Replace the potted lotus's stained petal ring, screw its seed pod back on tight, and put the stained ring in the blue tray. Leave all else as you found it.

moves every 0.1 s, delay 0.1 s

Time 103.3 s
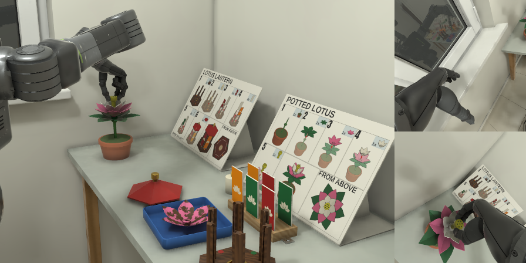C517 R427592652500600500579500561020t515530624i524564625m506565625r490543556l478542551e452529568 L301557594500600500501500400096t515512623i521394624m504394625r487393622l472396602e236541539

R499498498500533500500t501516495i498492498
R500497498500513500500t501507498i499496499m500495498
R500498498500496500500t500499500i500499500m500499500
R501498498500476500500t500499500i500501500m500501500
R501498498500456501500t500498500i500501500m500501500
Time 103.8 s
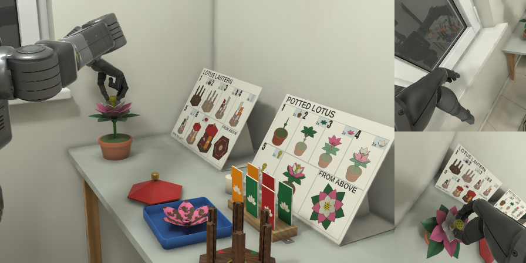C517 R427592652500600500595500532022t515529624i524565625m506566625r490543556l478542551e439532574 L301557594500600500501500400096t515512623i521394624m504394625r487393622l472396602e236541539

R501498498500444501500m500501500
R501499498500441501500
R501499498500444500500i500500499m500500499
R501499499501448500500
R501499499501454501500t500501501i499500500m501500500r500497510l501498509e524507484
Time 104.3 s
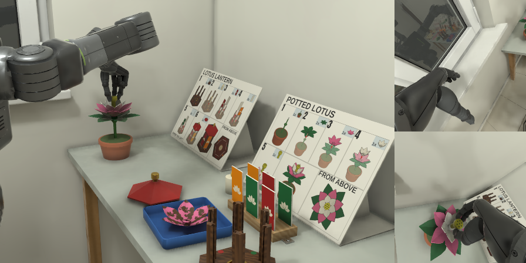C517 R428592651501600499529501596025t515527624i524567625m506568625r490543556l478542551e462530563 L301557594500600500501500400096t515512623i521394624m504394625r487393622l472396602e236541539

R501498500501466501500t500503501i500502501m501501501
R501498500501479501500
R501499499500496501500t501504499i500498500m500498499l500500502
R501499499500513501500t501511497i499494499m499494498r500501498l500500498
R500500499500530500500t501518494i499490498m499491497r500500497
